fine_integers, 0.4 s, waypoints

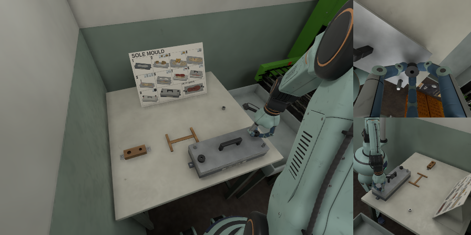R 317 -288 935, 0 0 -100, 6 -100 0, 23, tips 0 -19 145, 16 11 145, -16 10 145. Base. Head -19 50. Camera 46 185 1526, 61 -21 -76, -32 -95 0
31724,-28845,93479,31381,959,69,2270,0,-1928,14508,1615,1054,14487,-1645,1046,14481,0,0,0,-3254,8687

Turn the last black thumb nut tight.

31739,-28737,93657,28626,-12825,105,876,0,270,13295,-924,-725,12668,940,-757,12585,6,4,2,-3254,8685
